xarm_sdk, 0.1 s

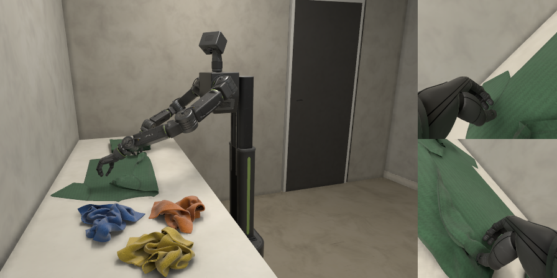R 541 -215 829, 0 0 -100, 97 26 0, 25, tips 12 21 104, 17 58 106, 4 58 105, -11 57 102, -23 58 92. L 721 239 871, 24 -3 -97, -97 8 -25, 8, tips 13 -29 104, 18 -50 105, 3 -50 105, -10 -50 103, -24 -52 92. Base. Camera 606 1675 1372, -27 -93 -24, -96 29 -2
right.set_servo_cartesian([540.6, -215.1, 828.9, -179.9, -0.1, 105.0])
right.set_gripper_position(260)
right.move_thumb(12.1, 21.1, 104.5)
right.move_index(17.3, 58.4, 105.5)
right.move_middle(3.6, 58.3, 105.4)
right.move_ring(-10.9, 56.9, 102.4)
right.move_little(-23.4, 58.0, 92.1)
left.set_servo_cartesian([720.8, 239.2, 871.4, -165.8, -0.5, -94.8])
left.set_gripper_position(89)
left.move_thumb(12.7, -29.0, 104.5)
left.move_index(17.5, -50.0, 105.1)
left.move_middle(3.5, -50.1, 105.2)
left.move_ring(-10.4, -50.5, 102.5)
left.move_little(-23.5, -51.9, 92.0)
base.move(0.0, 0.0, 0.0)

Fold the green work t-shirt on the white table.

right.set_servo_cartesian([542.6, -213.4, 829.1, -179.9, -0.1, 105.0])
right.set_gripper_position(345)
right.move_thumb(12.2, 16.7, 104.8)
right.move_index(17.3, 62.2, 105.9)
right.move_middle(3.6, 62.2, 105.6)
right.move_ring(-10.9, 63.0, 102.4)
right.move_little(-23.5, 64.5, 92.0)
left.move_thumb(12.8, -28.9, 104.5)
left.move_index(17.5, -49.3, 105.1)
left.move_middle(3.5, -50.1, 105.1)
left.move_little(-23.5, -52.0, 92.0)
base.move(-0.1, -0.1, 0.0)
